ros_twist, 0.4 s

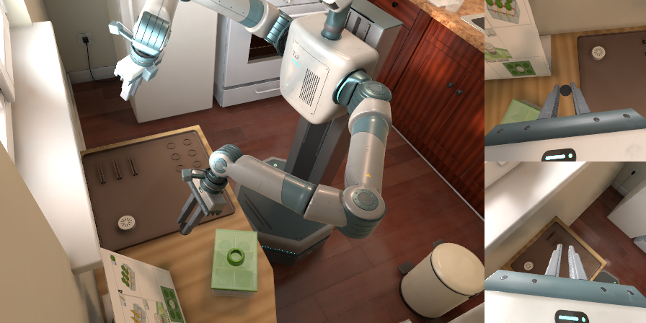R 707 -119 364, 18 -39 -90, -90 -44 1, 17. L 710 220 132, 45 -4 -89, -8 -100 0, 28. Base. Camera 945 699 1041, -43 -50 -75, -83 55 11

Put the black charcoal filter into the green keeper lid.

right_twist: {linear: {x: 0.000, y: 0.000, z: 0.000}, angular: {x: 0.00, y: 0.00, z: 0.00}}
right_gripper: {position: 0.017}
left_twist: {linear: {x: -0.129, y: 0.199, z: 0.005}, angular: {x: 0.00, y: 0.01, z: 0.41}}
left_gripper: {position: 0.024}
cmd_vel: {linear: {x: 0.000, y: 0.000}, angular: {z: 0.000}}
